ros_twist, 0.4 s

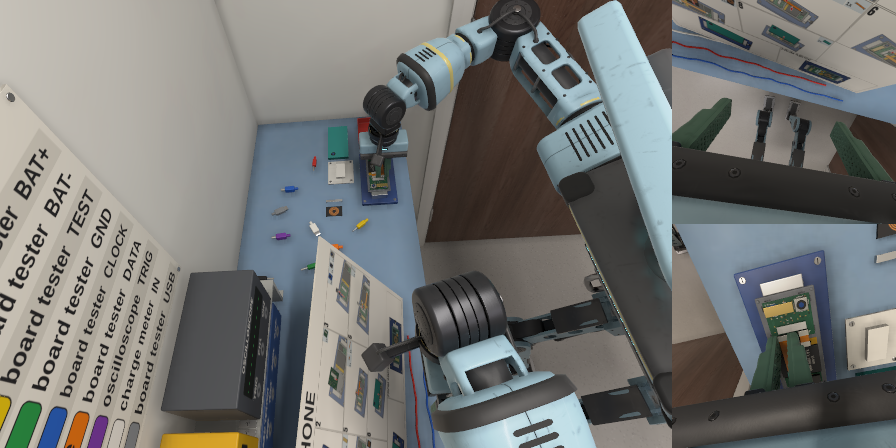R 467 -441 43, 0 0 -100, 100 -5 0, 9. L 461 77 217, 0 0 -100, 0 -100 0, 110. Base. Camera 555 204 796, 5 -55 -83, -99 5 -9

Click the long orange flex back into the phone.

right_twist: {linear: {x: 0.001, y: 0.002, z: -0.001}, angular: {x: 0.00, y: 0.00, z: 0.00}}
right_gripper: {position: 0.012}
left_twist: {linear: {x: 0.000, y: 0.000, z: 0.000}, angular: {x: 0.00, y: 0.00, z: 0.00}}
left_gripper: {position: 0.110}
cmd_vel: {linear: {x: 0.000, y: 0.000}, angular: {z: 0.000}}
